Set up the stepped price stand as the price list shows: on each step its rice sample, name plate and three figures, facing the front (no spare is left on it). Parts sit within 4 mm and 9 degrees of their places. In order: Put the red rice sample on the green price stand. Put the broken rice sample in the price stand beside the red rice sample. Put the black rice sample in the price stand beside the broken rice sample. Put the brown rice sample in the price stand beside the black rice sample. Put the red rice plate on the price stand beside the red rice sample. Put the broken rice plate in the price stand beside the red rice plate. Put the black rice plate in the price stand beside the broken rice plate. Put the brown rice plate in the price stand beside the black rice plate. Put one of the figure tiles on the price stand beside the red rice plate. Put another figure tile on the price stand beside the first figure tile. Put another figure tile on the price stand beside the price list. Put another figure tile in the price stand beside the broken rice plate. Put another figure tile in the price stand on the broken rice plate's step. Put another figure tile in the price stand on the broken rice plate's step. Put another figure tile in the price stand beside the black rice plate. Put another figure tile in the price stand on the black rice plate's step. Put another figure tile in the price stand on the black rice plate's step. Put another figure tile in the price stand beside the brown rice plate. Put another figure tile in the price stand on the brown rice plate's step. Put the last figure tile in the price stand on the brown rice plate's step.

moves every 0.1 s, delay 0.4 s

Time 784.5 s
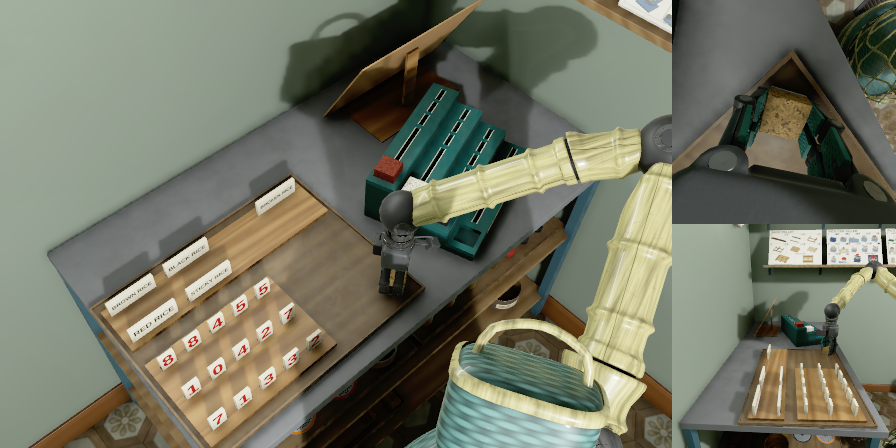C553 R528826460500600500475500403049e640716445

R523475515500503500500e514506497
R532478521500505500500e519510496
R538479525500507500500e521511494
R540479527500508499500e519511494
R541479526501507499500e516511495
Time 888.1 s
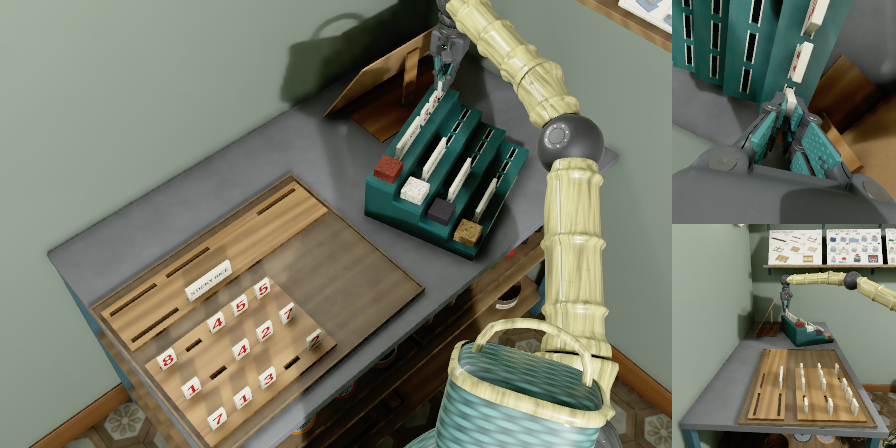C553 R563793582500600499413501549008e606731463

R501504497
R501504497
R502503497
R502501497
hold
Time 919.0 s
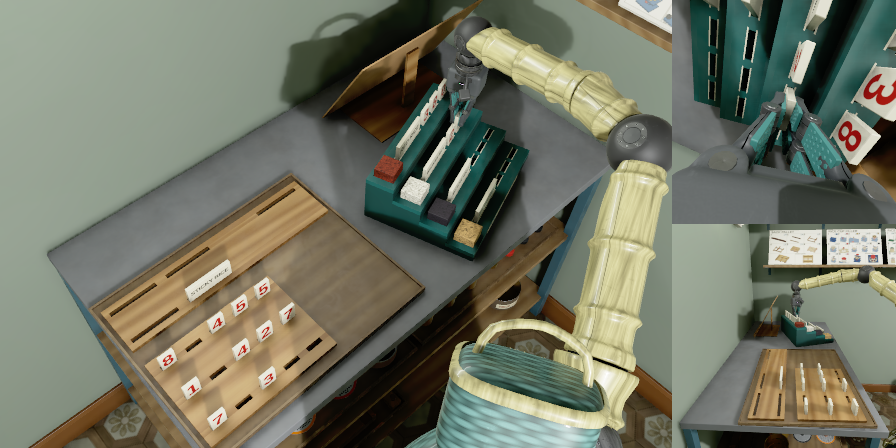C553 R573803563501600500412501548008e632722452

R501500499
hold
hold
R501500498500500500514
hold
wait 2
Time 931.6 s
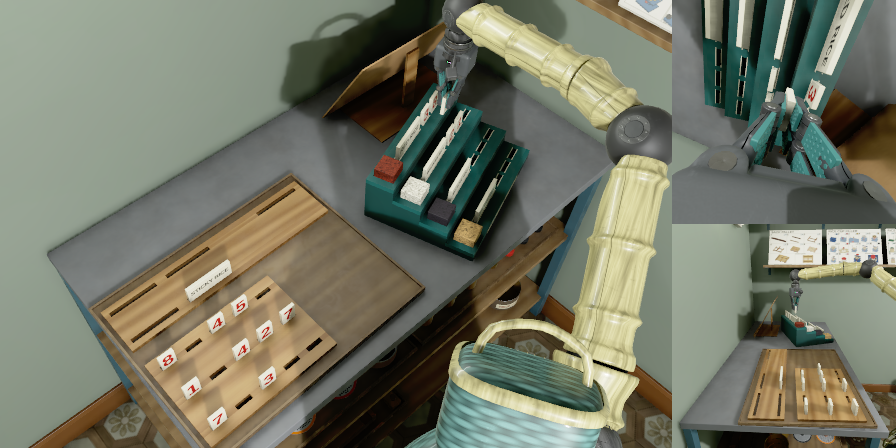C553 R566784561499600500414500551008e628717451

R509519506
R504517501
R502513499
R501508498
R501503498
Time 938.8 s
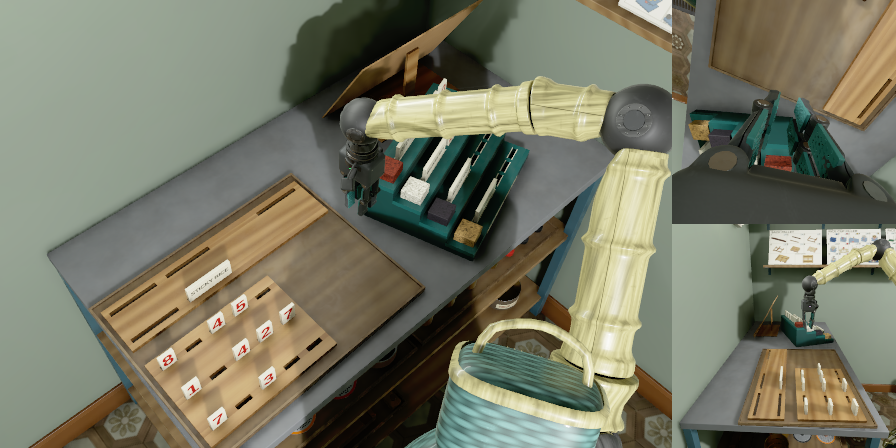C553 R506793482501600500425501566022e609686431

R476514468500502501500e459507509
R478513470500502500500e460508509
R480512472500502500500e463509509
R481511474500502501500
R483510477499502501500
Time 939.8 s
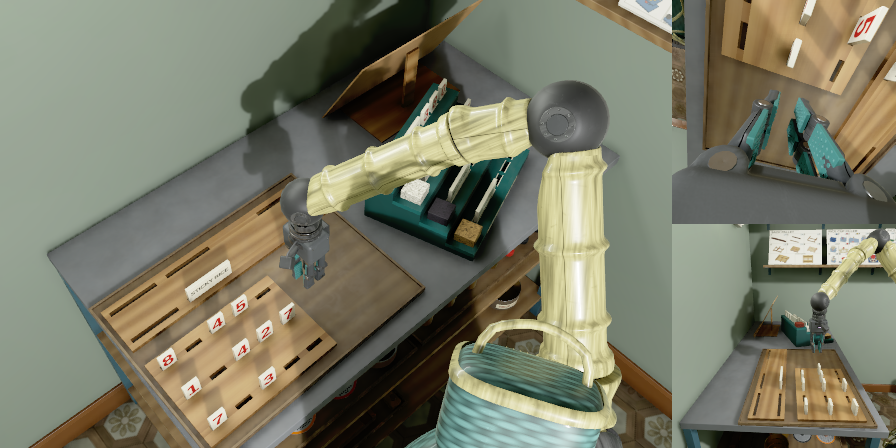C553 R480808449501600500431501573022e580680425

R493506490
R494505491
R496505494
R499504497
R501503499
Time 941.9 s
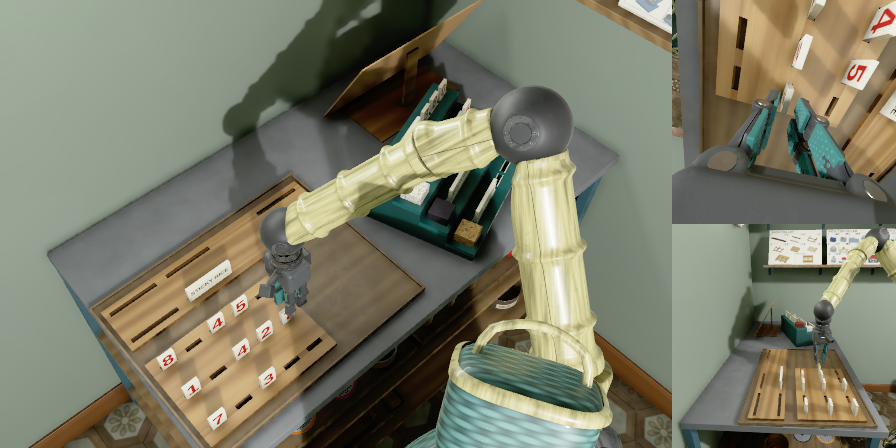C553 R473814439500600500432500573022e570680423

R501520499e480521517
R501514499
hold
R500502498
hold
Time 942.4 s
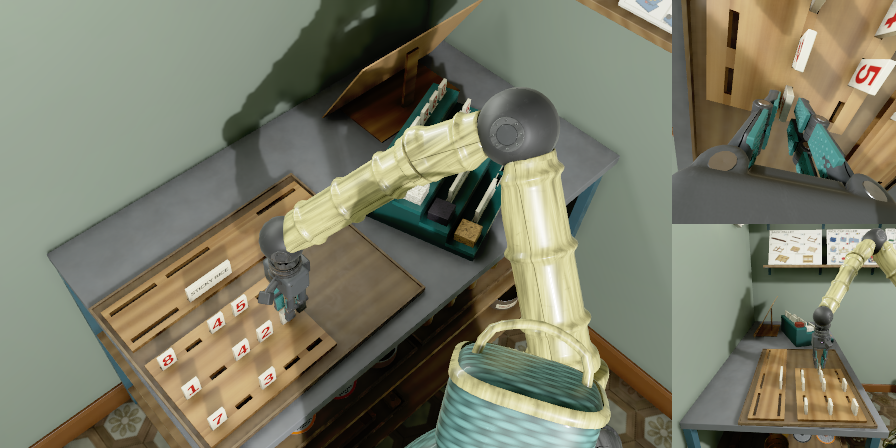C553 R472822440501600500433501574022e564683425

R500500499500500500478
hold
hold
hold
hold
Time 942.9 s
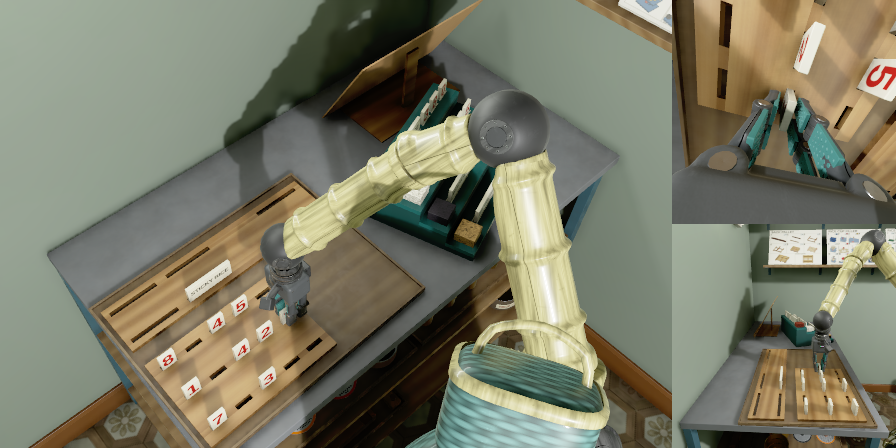C553 R472825439501600501433500574022e563683425

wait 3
R500494499
R501487499
R504481502
R509480507
R517482516500499500500e520511520
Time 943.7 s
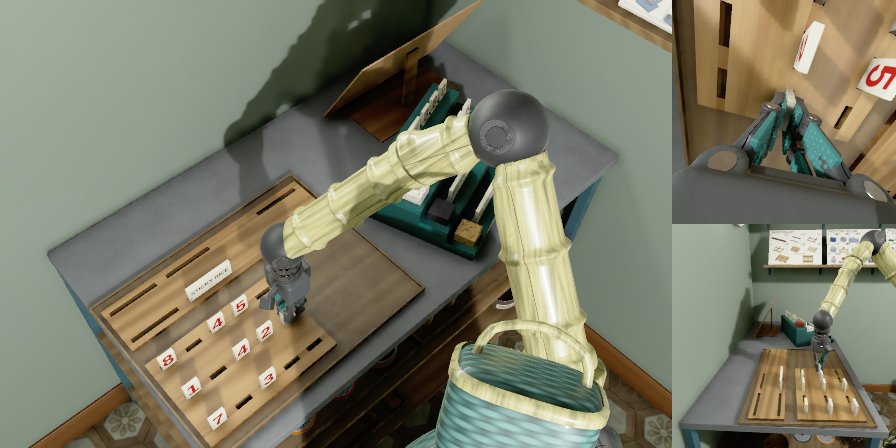C553 R472825440501600500433501574008e564683425

R526486524500498500500e527515525
R534487530500497500500e531516524
R538486533500497500500e533516522
R539484536500496500500e534516521
R539485536501496500500e532518520
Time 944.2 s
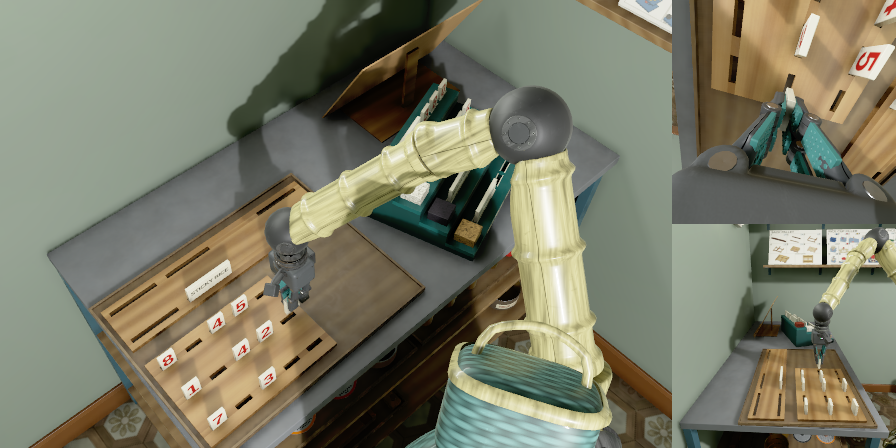C553 R478815445501600500432500573008e577681426

R539485536501497499500e530518518
R539484536501497499500e527519517
R539484536500497499500e525519516
R539485537500497499500e522519515
R540485537501496499500e520519515
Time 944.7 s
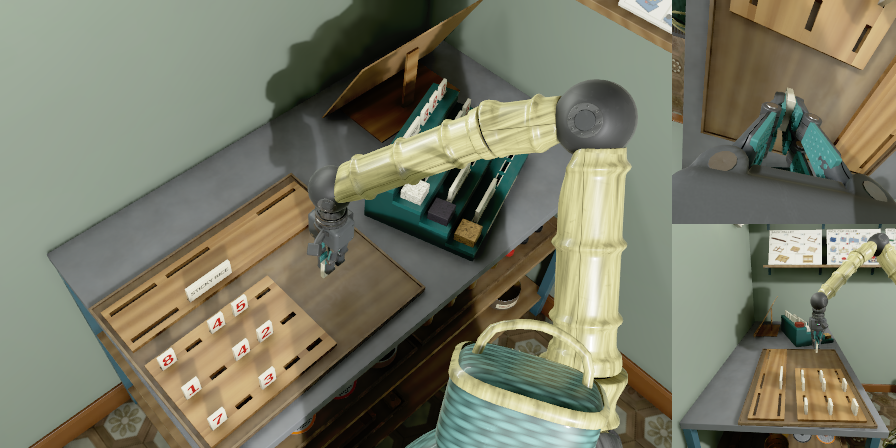C553 R498807464500600500427500568008e603684430

R539484536501496500500e518519514
R539484536501497500500e514518513
R540484537501497499500e511518514
R540485537501497499500e508519515
R539487537500497499500e505519515
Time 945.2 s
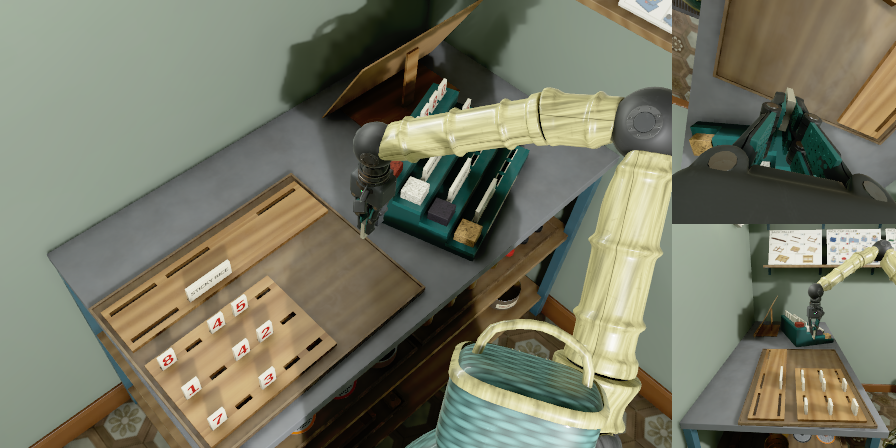C553 R519799484500600500423500563008e625691431

R537489534501497499500e500517515
R534491532501497499500e497516516
R535494531501497499500e495516517
R536498533500497499500e494518519
R538504535501497500500e493520521
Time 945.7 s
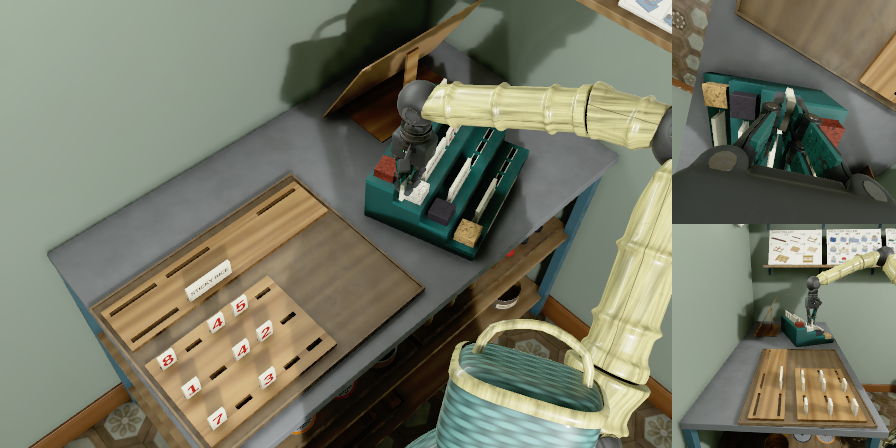C553 R540791504499600500419500559008e640698431

R540509537501497500500e491521522
R540511536501496500500e489522523
R537511534501497499500e487521523
R534512530501497499500e484520524
R530512526e482518523
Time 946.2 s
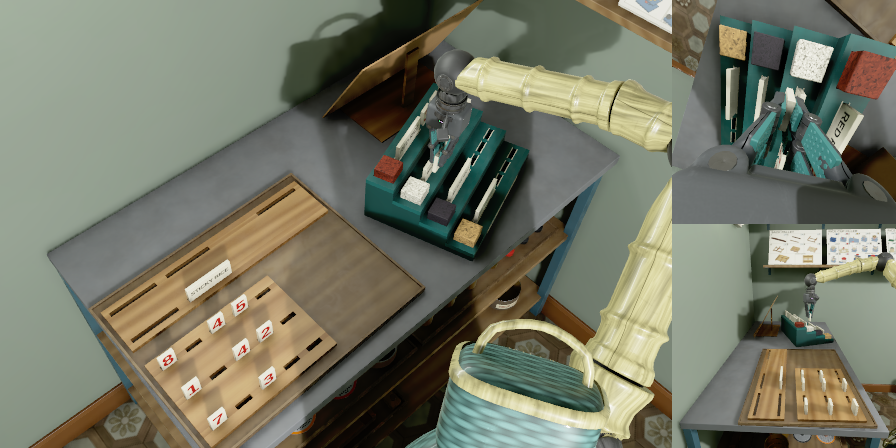C553 R560790522499600500416500554008e648707434

R524515520501498499500e480517523
R517518514
R510519508
R505518503
R502513499
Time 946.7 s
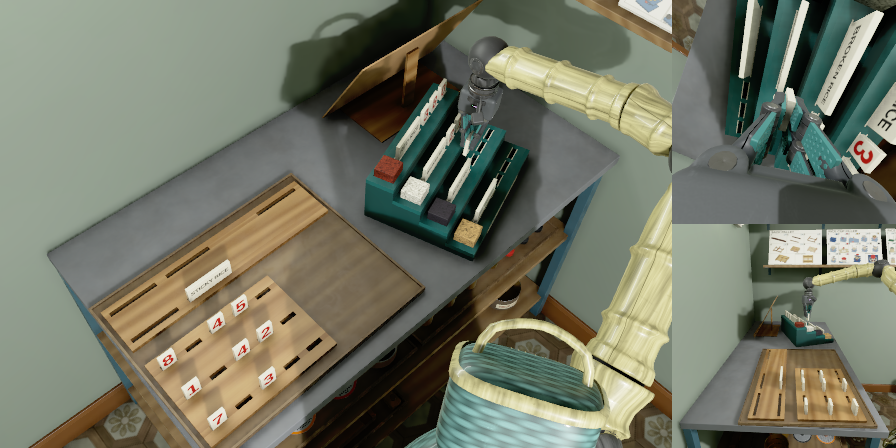C553 R578797539499600499413500549008e652716439

R501508498
R501503498
hold
hold
hold
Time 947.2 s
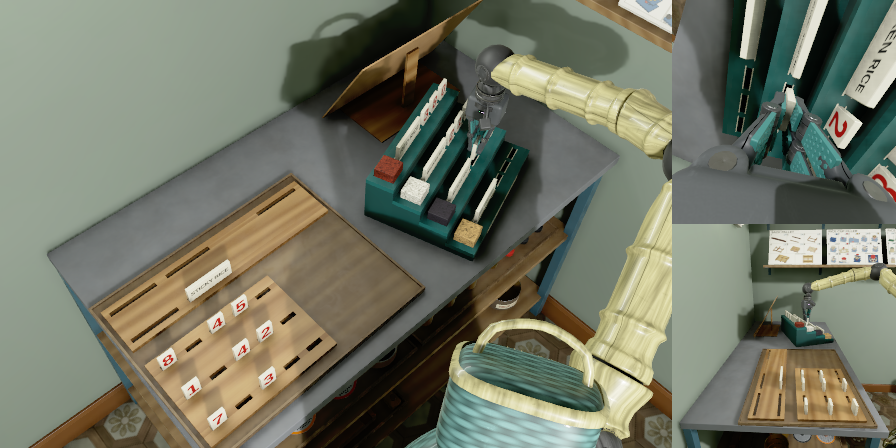C553 R582807543500600500412500548008e651719441

hold
hold
R501498498
hold
hold
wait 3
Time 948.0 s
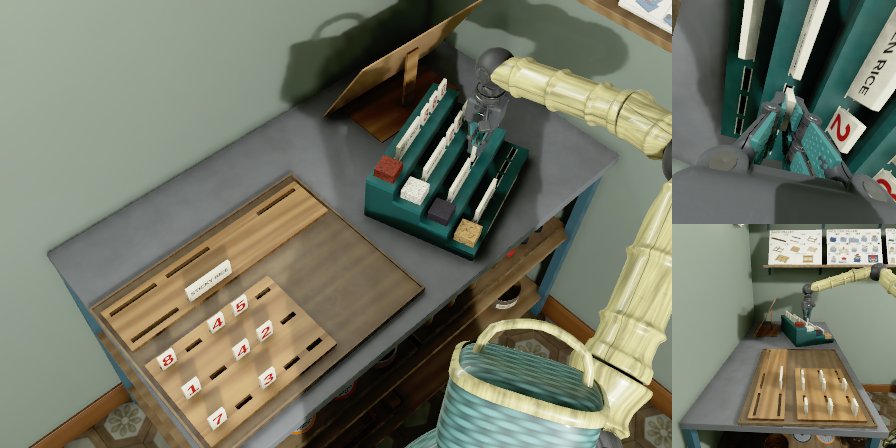C553 R582807543500600500412500548008e652719441

hold
R502501498
R502504499500501499500
R501505499
R501504499
R501503498
R501502498
R501503498
R501504498e480509517
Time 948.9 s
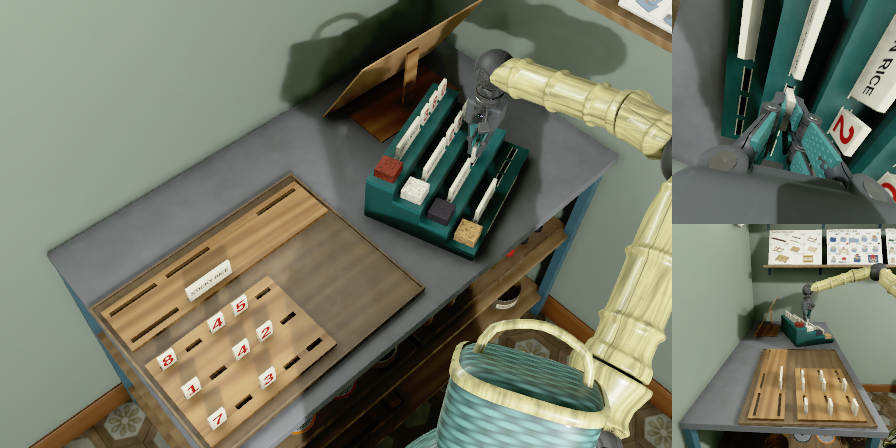C553 R582809543501600500413501549008e651719441

R501505498e480510517
R502505498
R502505498
R501503498
hold
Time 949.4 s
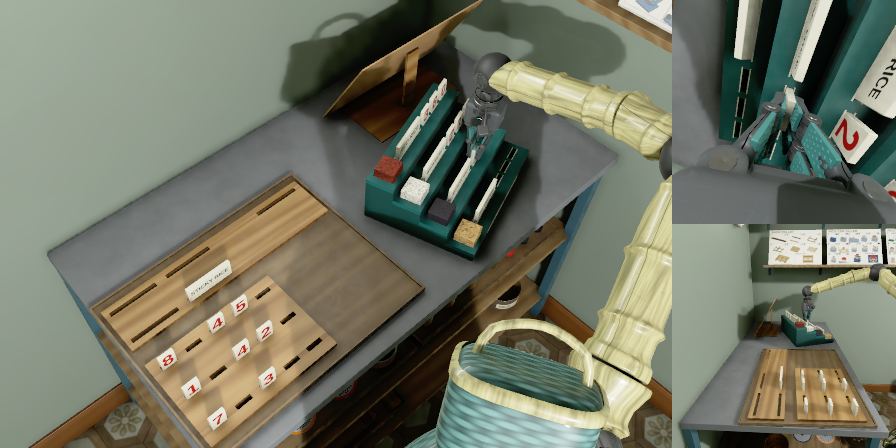C553 R582811543501600500413501549008e651720442

hold
R501500499500500500514
hold
hold
R501498498
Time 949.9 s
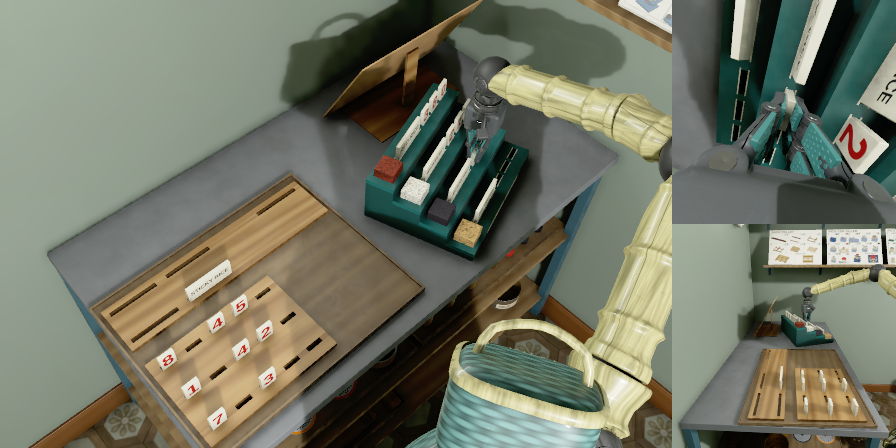C553 R582813543501600500413501549008e651721442

hold
hold
hold
R501493498
R501485498
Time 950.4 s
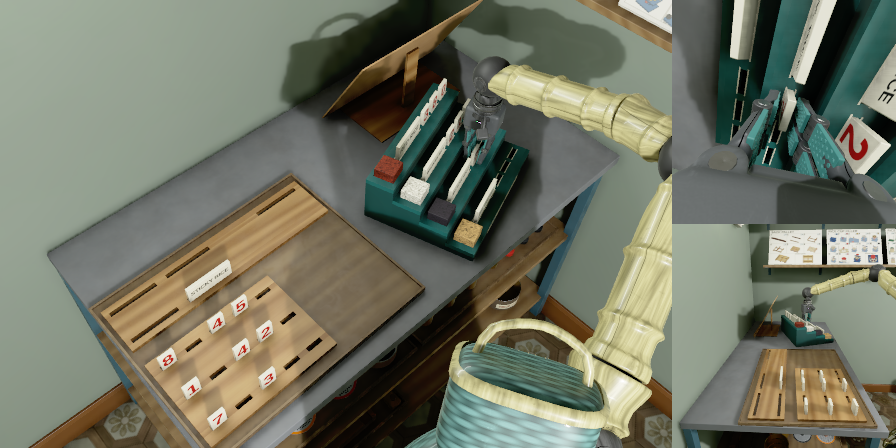C553 R582813543501600500413501549022e651721442

R499476496
R495471492e478494509
R486471484e478492507
R477475476500502499500e475489507
R470477470e472485506
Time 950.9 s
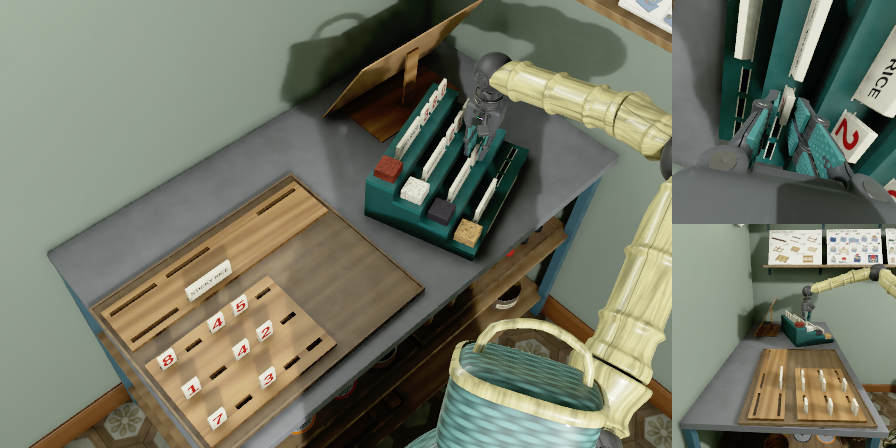C553 R582808543501600500413501549022e651718441

R465479465500502500500e471484505
R463482462500503500500e469484505
R463485462500503500500e467485507
R462488462499503500500e466486508
R461489461499503501500e464486508
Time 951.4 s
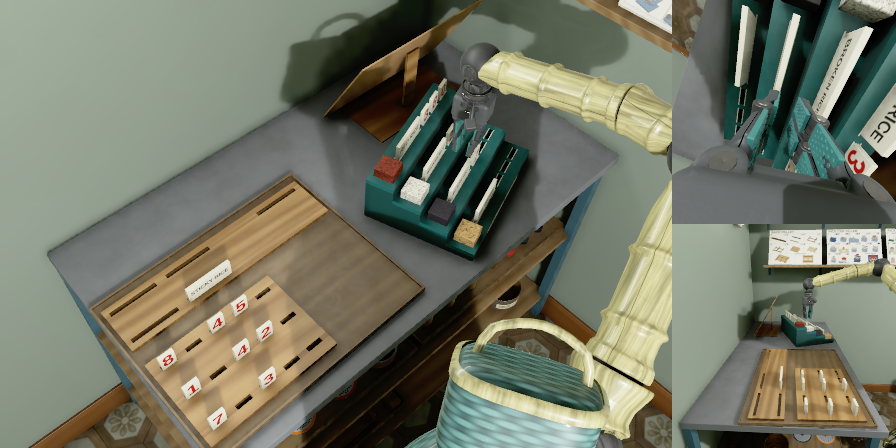C553 R568795530501600501414501551022e649709436

R461489461499503501500e463486507
R462489462500503500500e462487508
R466491466500503500500
R470493470499502501500
R473497472499502501500e465495511
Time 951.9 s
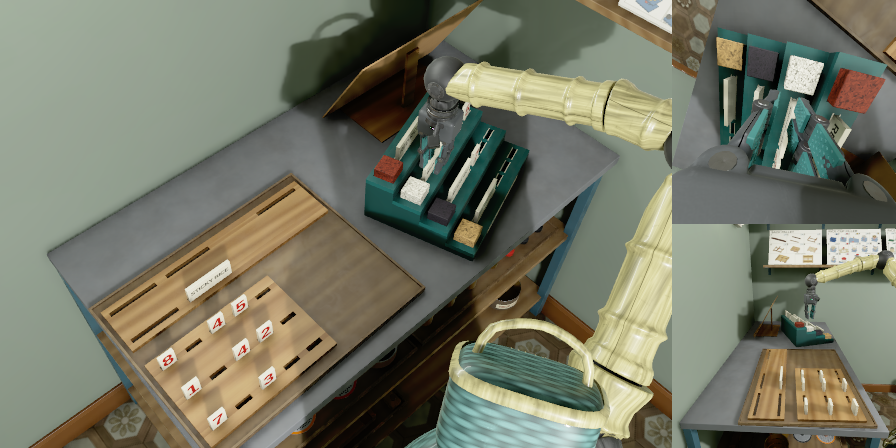C553 R547788510501600501417501556022e642699431

R472501473e464497512
R468507469500502501500e460497513
R464510464500503501500e456496513
R462512461499503500500e452496513
R462513462499503500500e450497513
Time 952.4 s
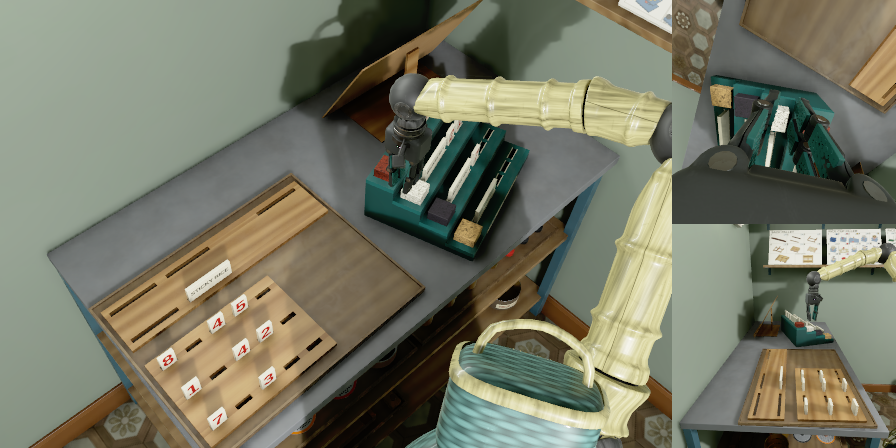C553 R530786494501600501419501559022e632691428

R462514463500503501500e449498512
R462513462500503501500e448499511
R461513462500503501500e447501510
R461513462500502501500e446502509
R461513462500502501500e446503509
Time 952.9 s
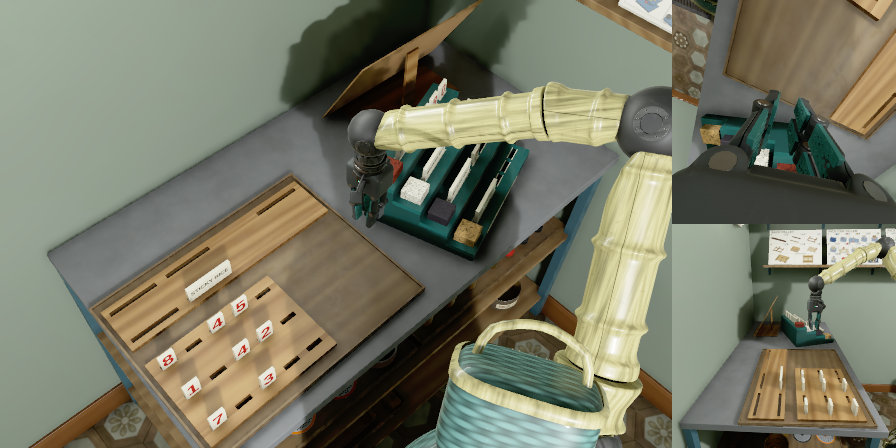C553 R509792474502600500423501563022e615684427

R462512463500503501500e446505508
R463513464499503501500e447507507
R465513466499502501500e449509506
R467511468500502501500e451510506
R469510469500502501500e453511506
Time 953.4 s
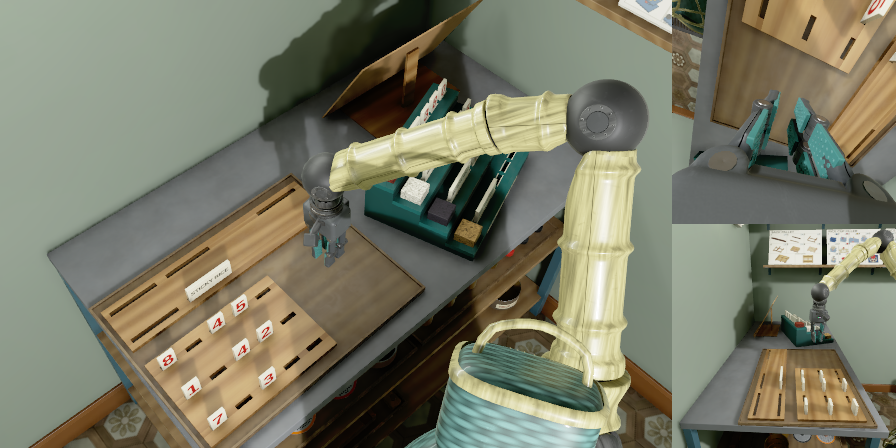C553 R488799455501600501426500567022e592679424

R471510471500502501500e456513506
R473509473500502500500e458514506
R475508475500502501500
R476508477
R479507479500501501500
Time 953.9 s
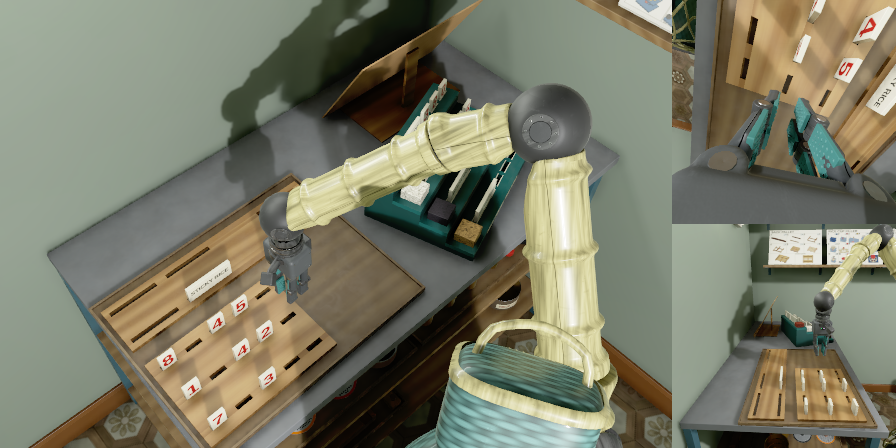C553 R470806438501600501429500570022e572677419

R481506481499502500500e470517509
R483506482e472518511
R485506484e474517510
R487505486500501501500e477516509
R488504488e479516509
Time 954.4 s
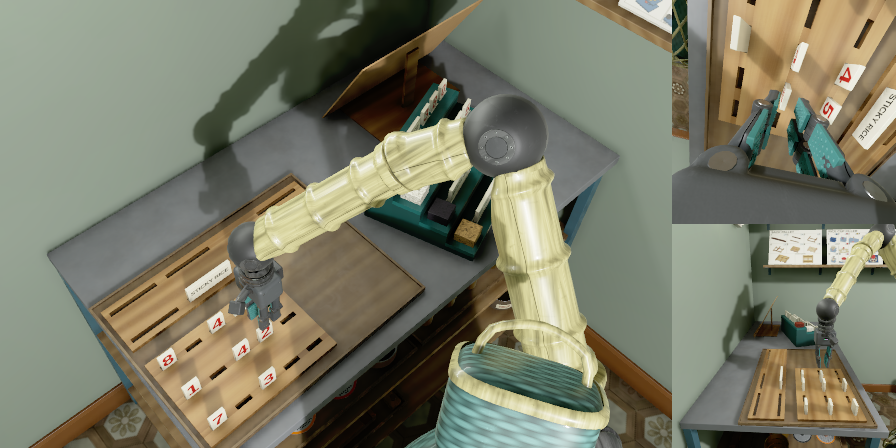C553 R458810426501600500431501573022e557677414

R491504490e481516511
R493504492e483516513
R497504495e486516514
R499505498e488516514
Re489515515
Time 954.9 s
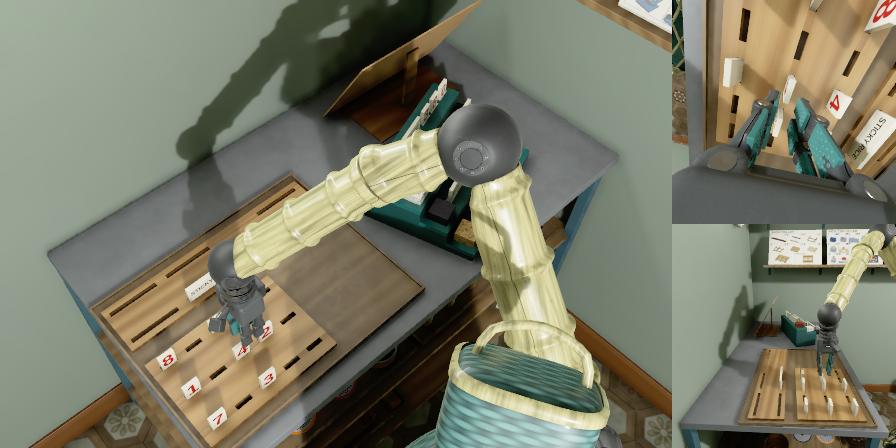C553 R451812419501600500432501574022e549678412

hold
hold
hold
hold
hold
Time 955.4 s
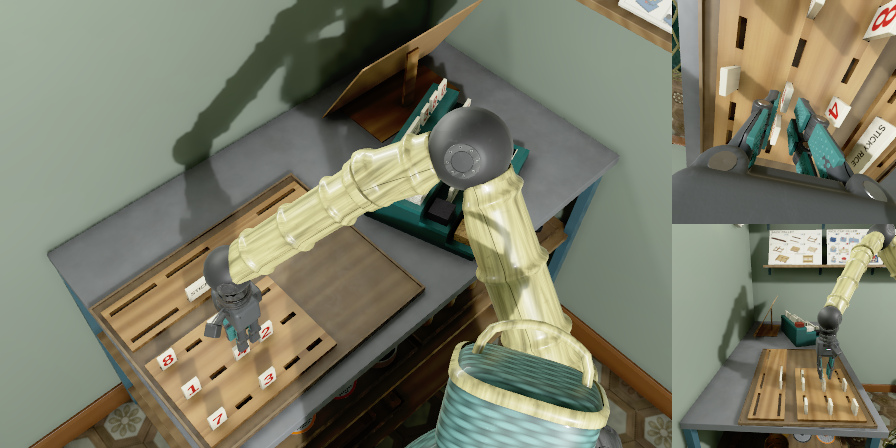C553 R450814419501600500432501574022e547679412

R500501498
R500501499
R500501499
hold
hold
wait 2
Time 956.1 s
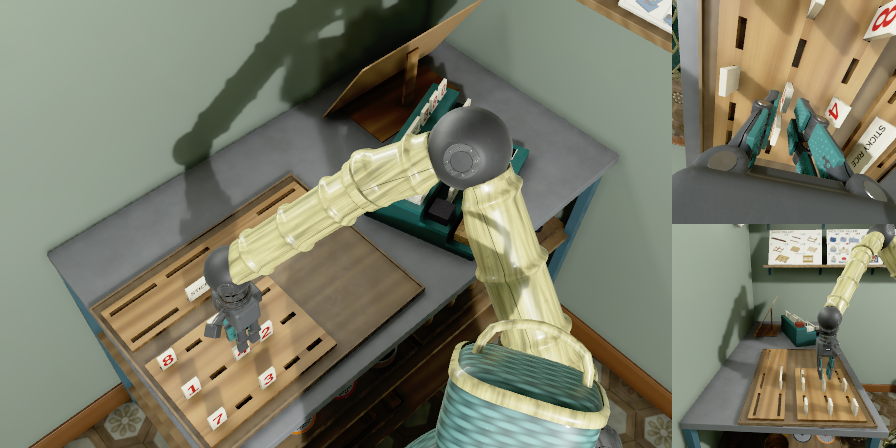C553 R450814419500600500432500574022e547679412

hold
R500505499
R500512499501500500500
R500519498501500499503e481522516
R500521498
R500519499
R500514499
R500507498
hold
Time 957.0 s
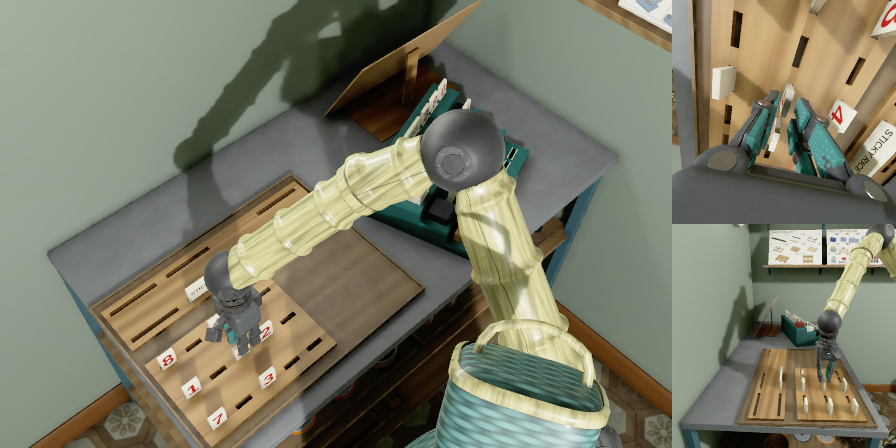C553 R450820418501600500432501574025e543682412

hold
R501500499500500501475
R500500499
hold
hold
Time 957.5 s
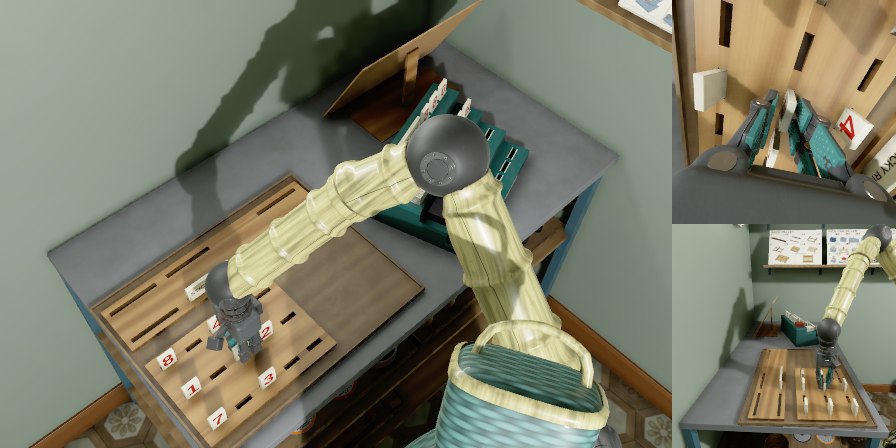C553 R450825418501600501432501574025e540683412

hold
hold
hold
hold
R500494499
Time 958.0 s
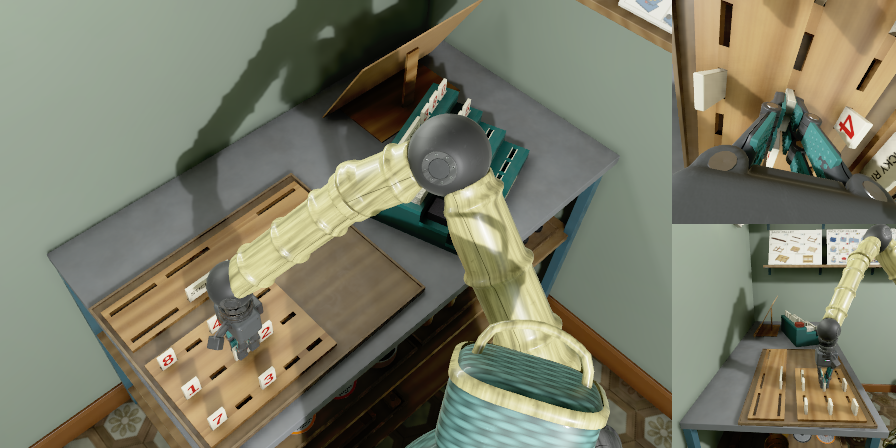C553 R449825418501600500432500574008e540683412

R501486499
R503475501e508506514
R506469504e513504516
R512469511e519504518
R519473518500499499500e523506522
R528480526500498499500e527509527
R535487533500497500500e530511529
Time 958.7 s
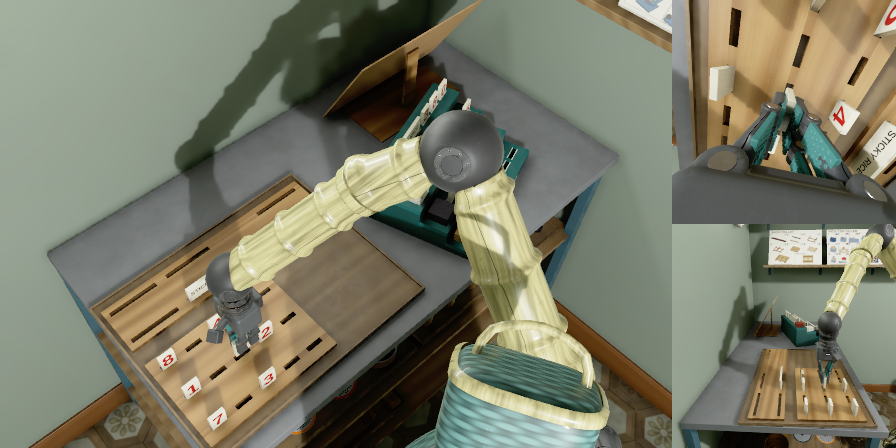C553 R451815420500600501432500574008e547679412

R538491536500497500500e531513530
R539491536500498500500e530514529
R538490536501498499500e530515527
R538491536501497499500e529517526
R538492536e527517524
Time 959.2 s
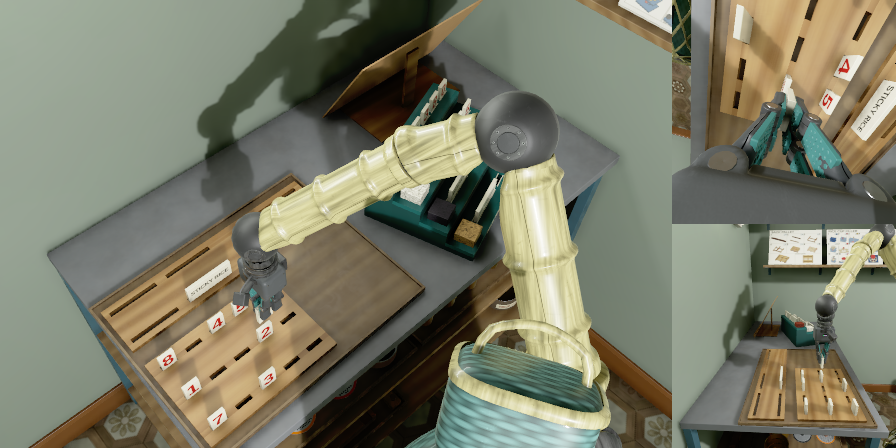C553 R466805435500600500429500571008e568677418

R538491536500498500500e526517523
R538491536500497500500e526518522
R539490536501497499500e524519522
R538491537501497499500e522520521
R538491537e520520519
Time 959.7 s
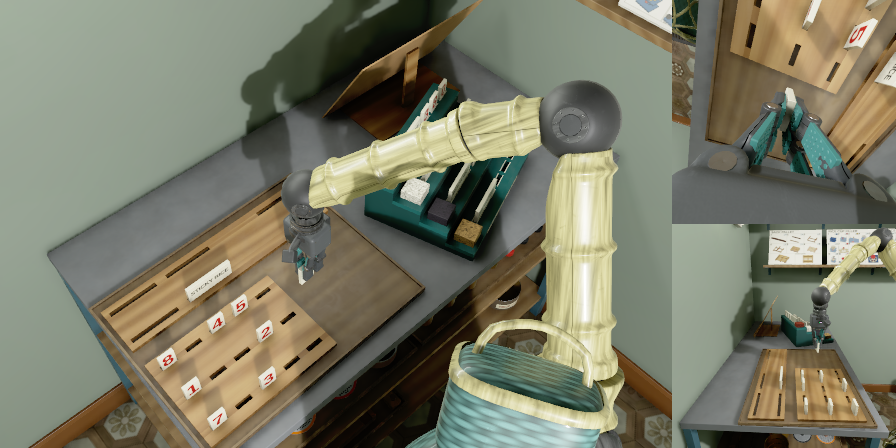C553 R487800455500600500427500568008e592679425

R538491536501498499500e518520518
R538490536501497499500e516519518
R537490536501497500500e514520518
R538491537500498500500e512520517
R538492537500498499500e509520517
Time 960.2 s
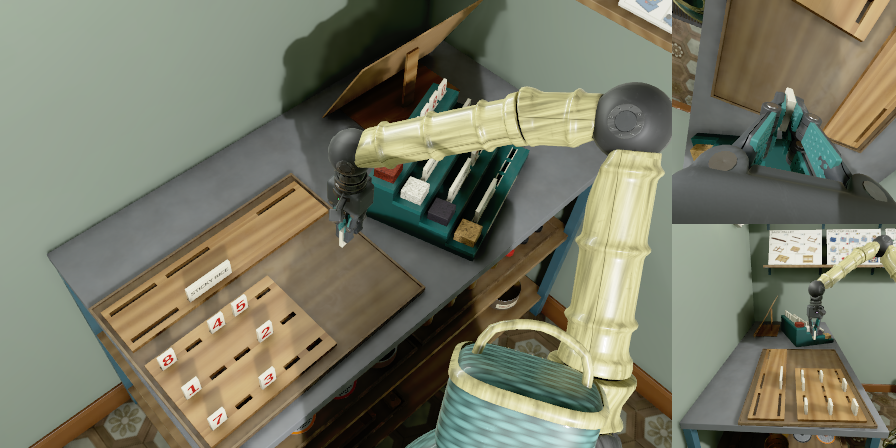C553 R508795475500600500423500564008e613685429

R539492537501497499500e507520518
R539494537501497499500e505520518
R539496537501498499500e502521518
R539497537501498499500e500521518
R538497537501498500500e498520519
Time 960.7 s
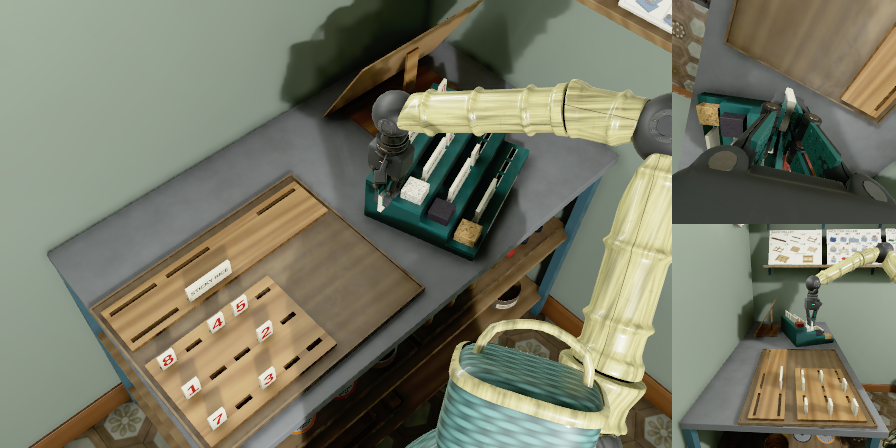C553 R528790495500600500420500560008e630692431

R538498537501497500500e495519520
R539499537501497499500e492520521
R539500537501498499500e490520521
R539502537501498499500e488520522
R539506537501497500500e486521524
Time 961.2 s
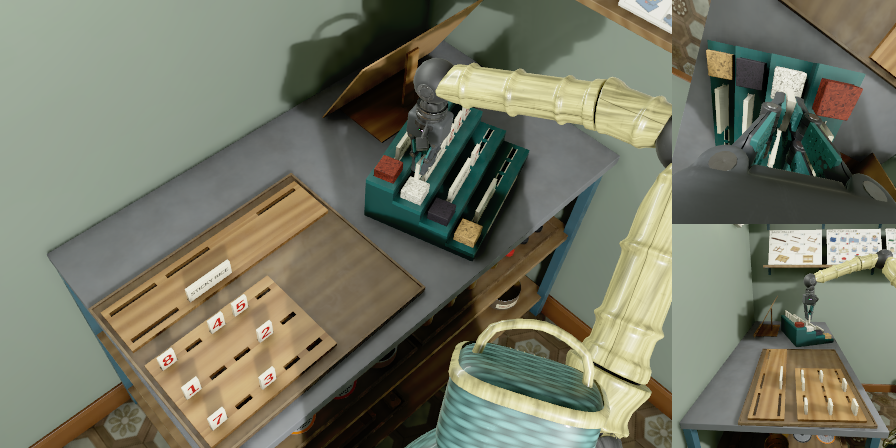C553 R549789516500600500417500556008e642701434

R538509536e484522525
R537511535501498499500e481522526
R535511533501498499500e479521526
R531511529501498499500e478520525
R527511525501498499500
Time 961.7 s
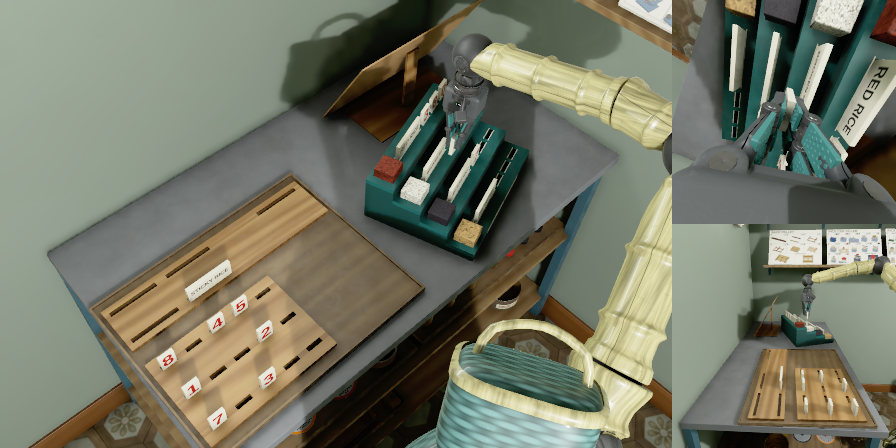C553 R570791536499600500415500552008e648711438

R522515519
R515518513
R509518507501500500500
R504516502
R501512499
